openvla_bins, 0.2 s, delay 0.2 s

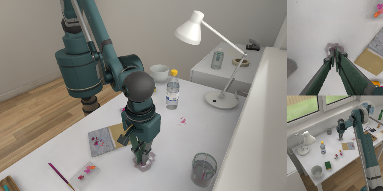R -2 227 592, 4 83 56, -80 -31 52, 4. Camera 542, -4 -83 -56

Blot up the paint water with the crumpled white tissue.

124 128 129 128 128 128 11
